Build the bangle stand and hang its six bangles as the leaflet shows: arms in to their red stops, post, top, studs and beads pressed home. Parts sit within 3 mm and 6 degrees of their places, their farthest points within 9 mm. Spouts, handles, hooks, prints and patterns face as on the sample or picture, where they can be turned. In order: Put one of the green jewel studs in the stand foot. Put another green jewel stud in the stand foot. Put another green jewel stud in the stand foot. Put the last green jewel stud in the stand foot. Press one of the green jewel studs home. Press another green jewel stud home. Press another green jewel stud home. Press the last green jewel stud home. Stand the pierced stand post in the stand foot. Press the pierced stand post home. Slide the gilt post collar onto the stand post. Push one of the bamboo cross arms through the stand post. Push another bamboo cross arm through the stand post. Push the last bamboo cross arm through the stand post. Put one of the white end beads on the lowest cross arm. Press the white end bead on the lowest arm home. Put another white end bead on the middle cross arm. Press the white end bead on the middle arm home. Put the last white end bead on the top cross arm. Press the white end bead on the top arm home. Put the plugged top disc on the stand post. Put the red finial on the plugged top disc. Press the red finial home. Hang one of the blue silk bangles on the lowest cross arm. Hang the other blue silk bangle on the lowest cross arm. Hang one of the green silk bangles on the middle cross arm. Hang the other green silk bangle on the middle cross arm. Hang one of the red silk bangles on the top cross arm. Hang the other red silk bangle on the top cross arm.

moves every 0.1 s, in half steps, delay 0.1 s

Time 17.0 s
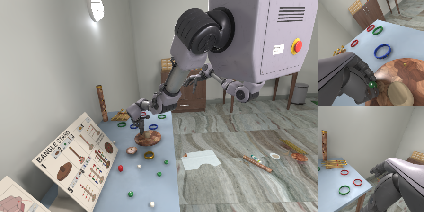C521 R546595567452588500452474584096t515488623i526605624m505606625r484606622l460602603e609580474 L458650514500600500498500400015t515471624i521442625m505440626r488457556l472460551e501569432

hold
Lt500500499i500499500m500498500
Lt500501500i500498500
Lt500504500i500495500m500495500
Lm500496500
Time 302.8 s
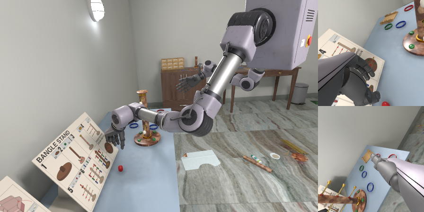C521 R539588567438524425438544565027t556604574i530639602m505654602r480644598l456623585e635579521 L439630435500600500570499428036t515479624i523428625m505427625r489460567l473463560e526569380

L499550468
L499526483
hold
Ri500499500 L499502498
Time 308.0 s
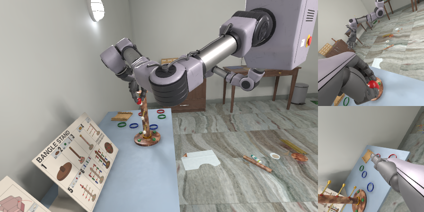C521 R539588566438524425438544565028t556604574i530640601m505654602r480644598l456623585e635579521 L473564442499600500434499425016t514471624i522441625m505438625r488457555l472460551e504534366

Ri500499500 L508478503499510498500
Ri500503496 L505490502500504500500
hold
hold
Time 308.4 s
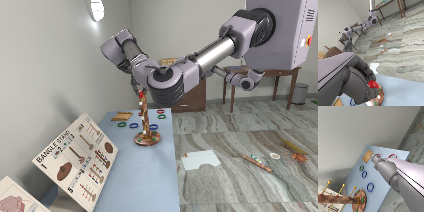C521 R539588567438524425438544565028t556604574i530639602m505654602r480644598l456623585e635579521 L475559443499600500428499430016t514471624i522441625m505438625r488457555l472460551e503535368

hold
Ri500499500 B502499501
Ri500503497 B506495503
L498500501 B513488507
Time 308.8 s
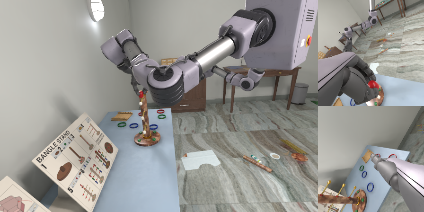C521 R538589567438524425438544565028t556604574i530639602m505654602r480644598l456623585e634579523 L475559443499600500429499430016t514471624i522441625m505438625r488457555l472460551e503535369

B520480511
Ri500500499 B527473514
Ri500500499 B534467517
B539463520
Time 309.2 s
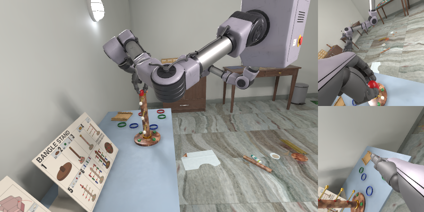C521 R533589579441524423435544562028t556604574i530640601m505654602r480644598l456623585e631579539 L475560453499600500432499427016t514471624i522441625m505438625r488457555l472460551e506535380

Ri500503496 B543459522
B546456524
B548454525
Lt503483495i499511496m500506498 B550452526
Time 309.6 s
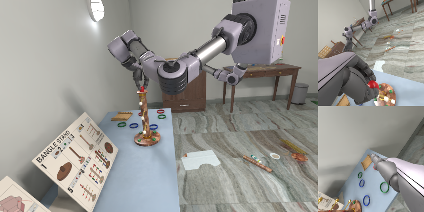C521 R523589600447524419431544558028t556604574i530640601m505654602r480644598l456623585e623579566 L473560469499600500437499422016t514471624i522441625m505438625r488457555l472460551e510535399

B549453525
B548455525
B545457524
B542460522
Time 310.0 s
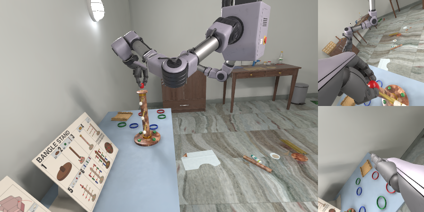C521 R510588621453524415427544552028t556604574i530640601m505654602r480644598l456623585e613579595 L471559487499600500443499418016t515471624i521441625m505438625r488457555l472460551e513535420

B537464519
B532469516
B526475513
B519481510
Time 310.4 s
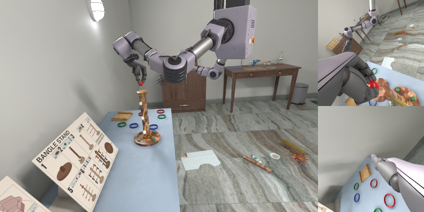C521 R501588636458524413424544549028t556604574i530640601m505654602r480644598l456623585e605579614 L468559500499600500447499415016t515471624i521441625m505438625r488457555l472460551e513535434

B512488507
B505495503
hold
hold
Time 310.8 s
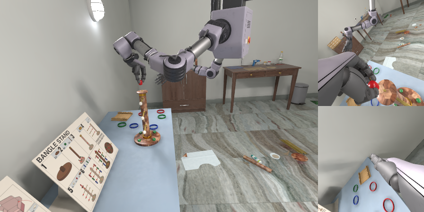C521 R498588638459524412424544548028t556604574i530640601m505654602r480644598l456623585e603579619 L468559502499600499448499414016t515471624i521441625m505438625r488457555l472460551e514535437

hold
hold
L500502500
L501506497499500498500
